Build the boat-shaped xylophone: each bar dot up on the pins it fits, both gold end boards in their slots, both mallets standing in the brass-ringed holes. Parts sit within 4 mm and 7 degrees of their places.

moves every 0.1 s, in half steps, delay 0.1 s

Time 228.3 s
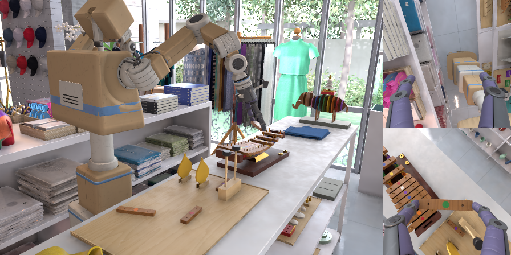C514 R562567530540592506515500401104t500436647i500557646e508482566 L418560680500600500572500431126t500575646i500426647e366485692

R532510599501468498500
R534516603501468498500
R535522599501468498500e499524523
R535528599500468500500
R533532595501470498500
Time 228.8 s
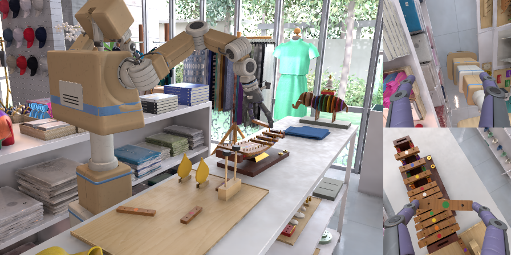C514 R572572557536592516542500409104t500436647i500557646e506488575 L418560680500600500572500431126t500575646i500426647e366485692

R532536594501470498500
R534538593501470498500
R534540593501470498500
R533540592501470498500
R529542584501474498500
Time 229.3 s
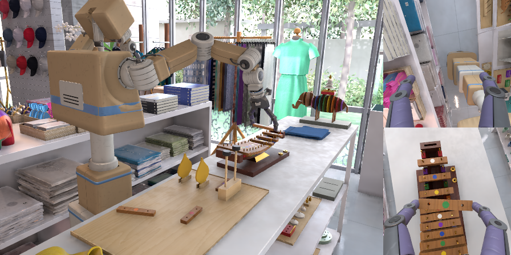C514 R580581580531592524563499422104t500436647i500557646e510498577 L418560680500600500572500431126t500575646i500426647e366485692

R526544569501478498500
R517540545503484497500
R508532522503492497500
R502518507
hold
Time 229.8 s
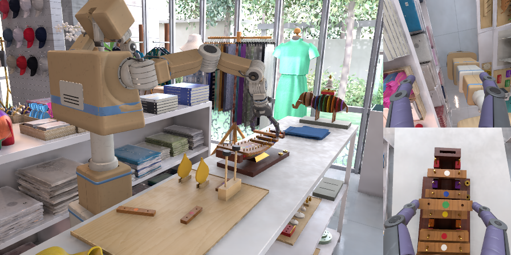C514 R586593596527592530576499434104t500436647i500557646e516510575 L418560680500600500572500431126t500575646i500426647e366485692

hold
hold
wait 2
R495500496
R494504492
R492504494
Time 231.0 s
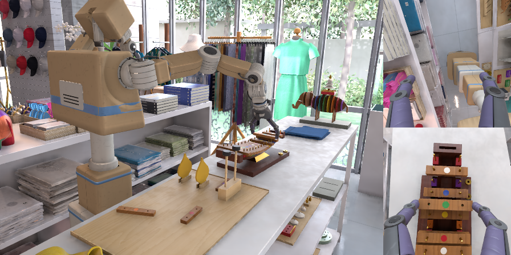C514 R586596596527591530575499434104t500436647i500557646e516512576 L418560680500600500572500431126t500575646i500426647e366485692

R497506497
R497508497
R497508497
R497508497
R497508497
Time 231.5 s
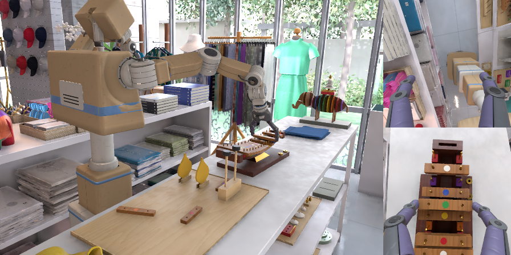C514 R586598595527591530575499434104t500436646i500557646e516513576 L418560680500600500572500431126t500575646i500426647e366485692

R497508497
R497508497e504506495
R498506499e505506494
Re505504494
hold
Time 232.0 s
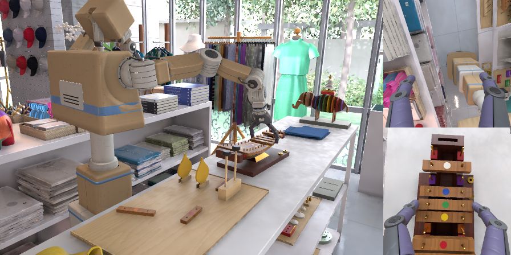C514 R586601596527591530575499434104t500436646i500557646e517515575 L418560680500600500572500431126t500575646i500426647e366485692

R496496499
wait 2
Rt500513502i500479501
R497498497t500506501i500491501
Rt500499500i500501500
R497492497t500497500i500503500
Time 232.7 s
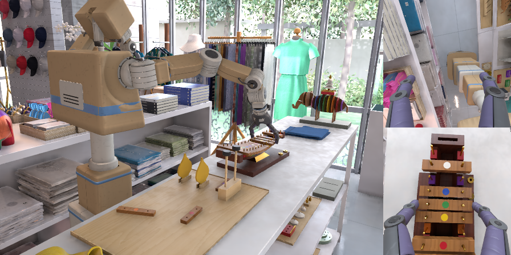C514 R586601595527591530575499434105t500436646i500557646e517515575 L418560680500600500572500431126t500575646i500426647e366485692

R496476499t500496500i500505500
R494458498t500492500i500512500
R489436485499504502500t500495500i500510500
R479424469499508502500t500499500i500506500
R462434443496516502500t500503500
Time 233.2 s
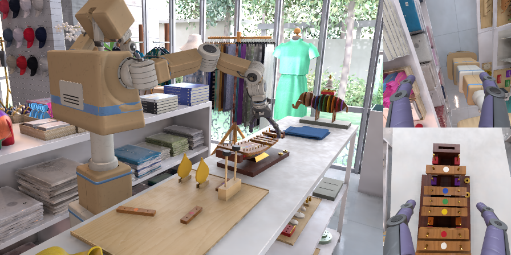C514 R585591593527592529574499433125t500427646i500569646e516509576 L418560680500600500572500431126t500575646i500426647e366485692

R447458420497524503500e465452520
R439472408496528505500e466456516
R437478404496528505500
R438478402496528505500
R437478404496528507500 L498498499
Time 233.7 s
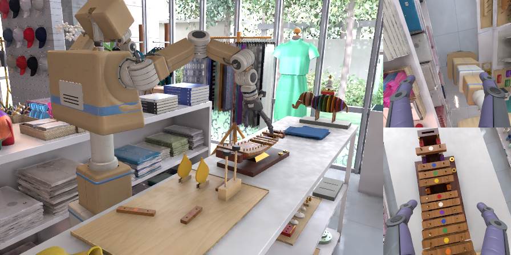C514 R571582572531593521557499418122t500430646i500570646e507496580 L418560680500600500572500431126t500575646i500426647e366485692

R437480404496528507500
R438480402496528507500
R440478403495528506500e498472480
R440478403498528506500
R437478401498530506500
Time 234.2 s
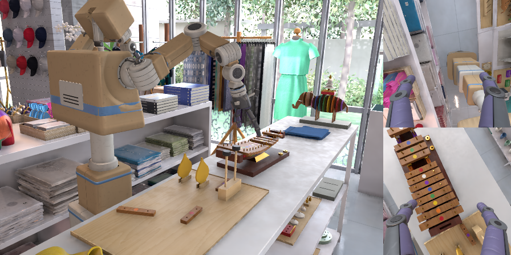C514 R556576547531594511535500406122t500430646i500570646e504489578 L418560680500600500572500431126t500575646i500426647e366485692

R437480401498530506500
R437480401496528507500
R438480402496528507500
R438486402499528507500e515474445
R438492399499530507500e518476434
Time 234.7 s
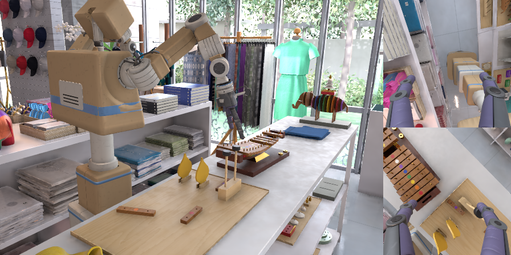C514 R540572522529596503510500401122t500430646i500569646e507482567 L418560680500600500572500431126t500575646i500426647e366485692

R436498398499530507500
R439506401498528506500
R438524405499528504500
R441540408501528506500
R446550414501526506500
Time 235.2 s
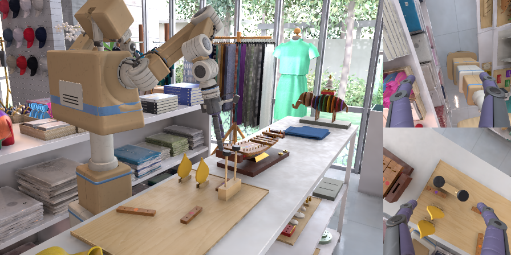C514 R524575497524597497484500401122t500430646i500569646e513478546 L418560680500600500572500431126t500575646i500426647e366485692

R447556417499524504500
R445560419499524504500
R444560417499524504500
R447558417499524504500
R448558421500524503500
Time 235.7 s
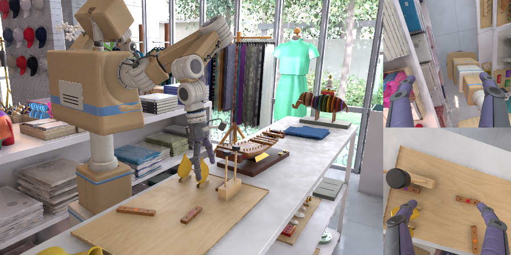C514 R510591475519598493463500407122t500430646i500569646e519488518 L418560680500600500572500431126t500575646i500426647e366485692

R453558428500522503500
R460558438500518503500
R472548461499512502500
R484536482500506500500
R494518492
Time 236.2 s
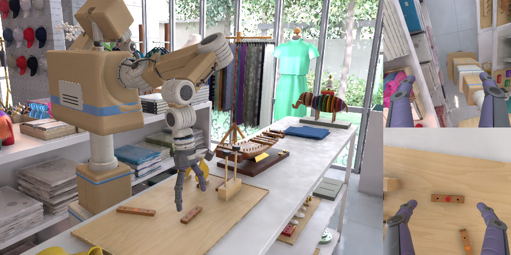C514 R501606459515599491449500414122t500430646i500569646e517502498 L418560680500600500572500431126t500575646i500426647e366485692

hold
R497498500
hold
Rt500504500i500495500
hold
R499498502t500504500i500495500
R499500502t500503500i500496500
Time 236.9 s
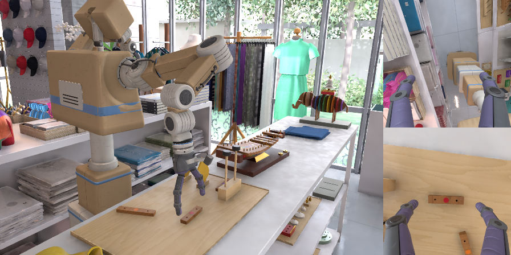C514 R500608459515599491449500414115t500433646i500566647e517504496 L418560680500600500572500431126t500575646i500426647e366485692

R497504503
R497508503t500501500i500499500
R497512503t500502501i500493501
R497516500t500501500i500499500
R497520500t500504500i500493501
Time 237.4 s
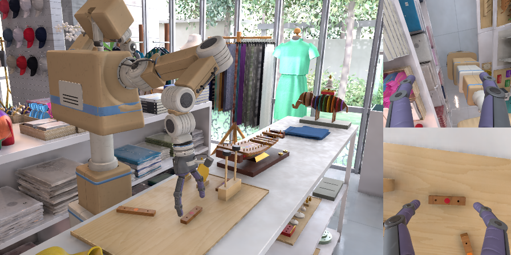C514 R500610460515599491449500414108t500437647i500561647e517505495 L418560680500600500572500431126t500575646i500426647e366485692

R498522499t500500499i500503499
R497524500
R497522500
R497518500
R497508500i500501500
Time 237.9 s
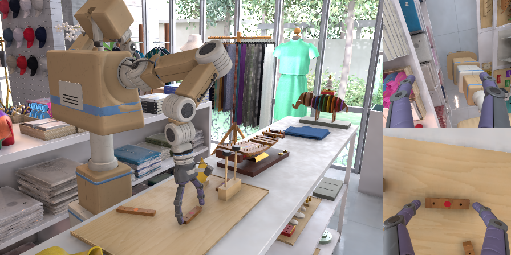C514 R501617460515599491449500414106t500438646i500561646e516509493 L418560680500600500572500431126t500575646i500426647e366485692

hold
R497500500
hold
Rt500506500i500494501
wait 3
Ri500494501
hold
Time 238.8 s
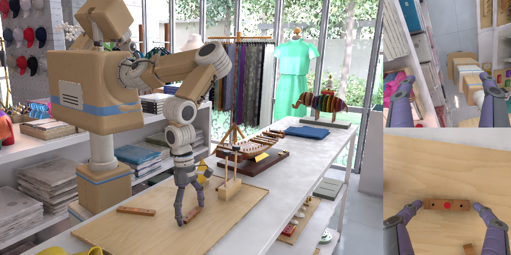C514 R501618459515598491449500414103t500441646i500561646e516509492 L418560680500600500572500431126t500575646i500426647e366485692

Rt500502501i500493501
Rt500508502i500485502
Rt500514502i500476502
Rt500515501i500475501
R497500500t500514500i500478500
R499486502t500513500i500480500
R501468506i500480500
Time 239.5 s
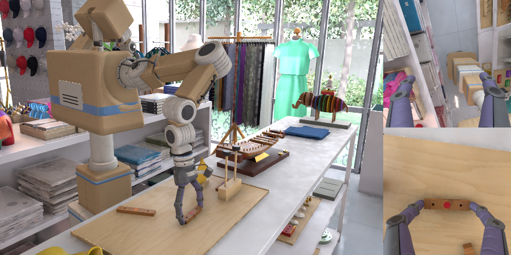C514 R500617459515598491449500414089t500447647i500553647e516509492 L418560680500600500572500431126t500575646i500426647e366485692

R505442512500496500500t500514499i500479499e507458529
R512422523500492500500
R520410535500488500500
R527408546500484500500
R532410550500482500500
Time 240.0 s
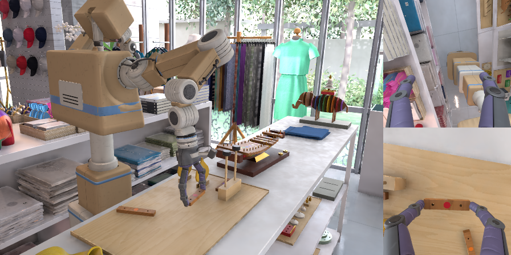C514 R503605463515598491452500412088t500447646i500552647e518498502 L418560680500600500572500431126t500575646i500426647e366485692

R532410550501482498500
R532412550503482500500
R534416554502480501500
R541428563502476501500
R550444575500472500500
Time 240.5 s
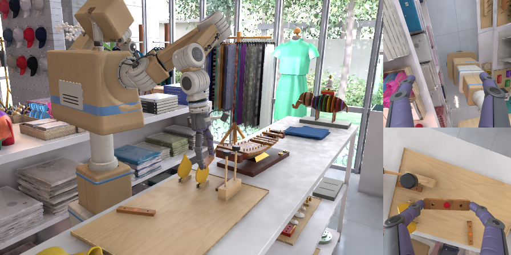C514 R512582476516598494466499406088t500447646i500552647e518483525 L418560680500600500572500431126t500575646i500426647e366485692

R553464580501472498500
R555474584503470500500
R555480584502468501500e478494580
R556480586500468500500
R553482580501472498500
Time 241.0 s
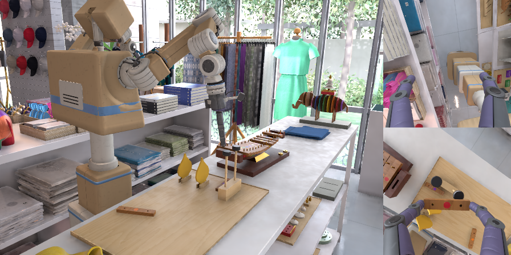C514 R528570499517599498494499400088t500447646i500552647e513479549 L418560680500600500572500431126t500575646i500426647e366485692

R545484568501476498500
R533488551501480498500
R522490536501486498500
R509494518
hold
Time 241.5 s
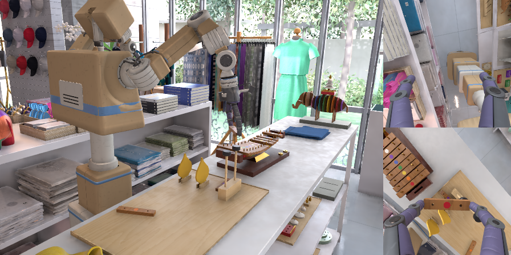C514 R538567515517599501514499401088t500447646i500552647e509480561 L418560680500600500572500431126t500575646i500426647e366485692

hold
hold
B502500500
B507502500
R498496499500498500500 B514504500
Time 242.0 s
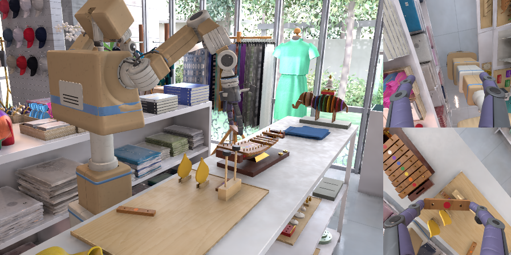C514 R539567516517598502515500401088t500447646i500552647e509480562 L418560680500600500572500431126t500575646i500426647e366485692

B522506500
R499496504500500500500 B529507500
R497498503 B535509500
R497498500 B539510500
B542511500
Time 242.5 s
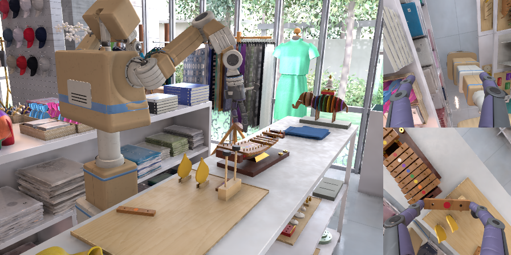C514 R546567527517598502516500401088t500447646i500552647e515480573 L424560691500600500572500431126t500575646i500426647e373485704

B544512499
B544512499
B541511500
B539510500
B534508500
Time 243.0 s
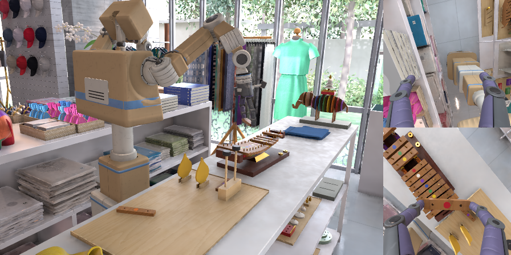C514 R557567548517598502515500401088t500447646i500552647e527480592 L436560712500600500572500431126t500575646i500426647e384485724

B529507500
B521506500
B514504500
B506502500
hold
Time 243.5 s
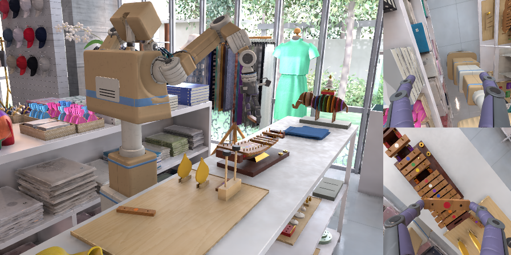C514 R564567560517598502515500401088t500447646i500552647e533479604 L442560724500600500572500430126t500575646i500426647e390485736

hold
hold
hold
hold
hold
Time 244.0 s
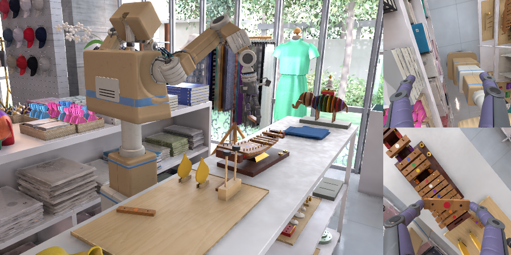C514 R564567560517598502515500401088t500447646i500552647e533480605 L442560724500600500572500430126t500575646i500426647e391485736

hold
R507496514500494500500
R519496531500488500500
R533498551500482500500
R545500568500476500500e487502525
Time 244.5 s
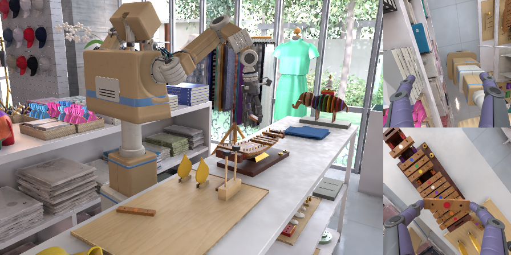C514 R566567563517599503520500402088t500447646i500552647e533480607 L442560724500600500572500430126t500575646i500426647e391485736

R553504580500472500500e485498521
R556508586501470498500e493508521
R558516584501468498500e505522519
R558524584501468498500e512530517
R558530584500470497500e517536514
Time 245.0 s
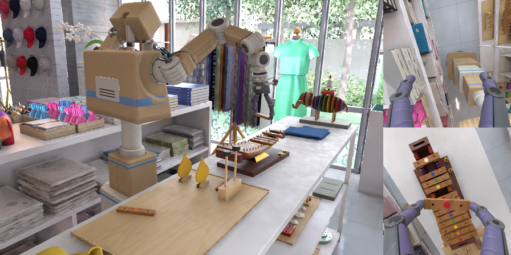C514 R580570583515599507544500410088t500447646i500552647e531483612 L442560724500600500572500430126t500575646i500426647e391485736

R558534587501470498500e522538508
R558534584501470498500e528542500
R556536583501468498500e532544493
R549538572501472498500e533552491
R541542560501478498500
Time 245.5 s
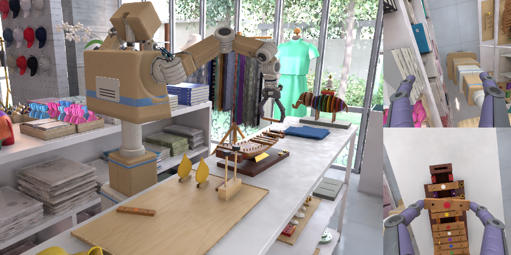C514 R596579606512599510567499425088t500447646i500552647e537492613 L442560724500600500572500430126t500575646i500426647e390485736

R528540539501486498500
R513532519501492498500
R503518505
hold
hold
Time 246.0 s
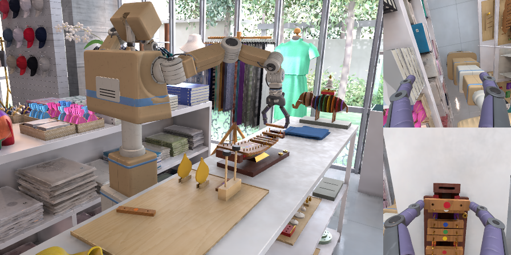C514 R603588616511599512575500434088t500447646i500552647e543502612 L442560724500600500572500430126t500575646i500426647e390485736

hold
R496498499
R497504500498498499500
R497506500497498500500
R496504502
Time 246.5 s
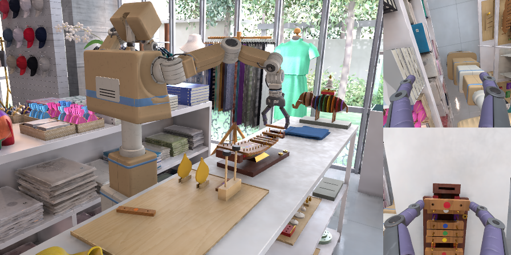C514 R603589616511599511576499434088t500447646i500552647e543503612 L442560724500600500572500430126t500575646i500426647e390485736

R496504499
R496504499
R496504499
R496504499
R496504499
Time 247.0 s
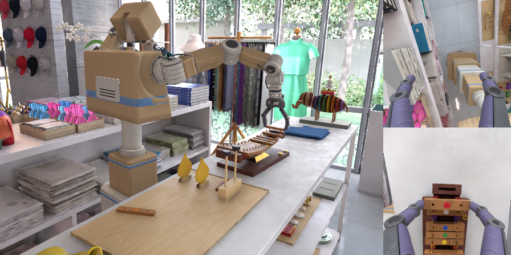C514 R603591616511599511576499435088t500447646i500552647e543504612 L442560724500600500572500430126t500575646i500426647e390485736

R496506499
R496508499
R497508497
R498508499
R498508499t500514501i500481499
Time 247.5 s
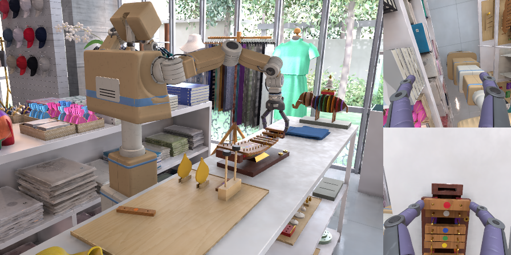C514 R603594616511599511576499435088t500447646i500552647e544506613 L442560724500600500572500430126t500575646i500426647e390485736

R496510499
R496506499
hold
hold
R497498497t500511500i500484499
